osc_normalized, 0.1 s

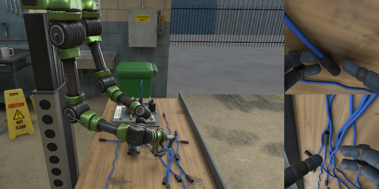R 544 -289 93, 45 35 -82, -79 -28 -55, 26, tips 0 -22 129, 12 21 130, -12 21 131. L 361 -194 5, -35 -9 -93, 26 -97 0, 32, tips 0 24 129, 12 -27 130, -12 -23 131. Base. Camera 409 -1196 750, 1 93 -36, 100 0 1

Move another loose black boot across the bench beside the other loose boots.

[0.000, 0.000, 0.000, 0.000, 0.000, 0.000, 0.59, 0.000, 0.000, 0.000, 0.000, 0.000, 0.000, 0.000, 0.000, 0.000, 0.000, 0.000, 0.000, 0.000, 0.000, 0.000, 0.49, 0.000, 0.000, 0.000, 0.000, 0.000, 0.000, 0.000, 0.000, 0.000, 0.000, 0.000, 0.000]
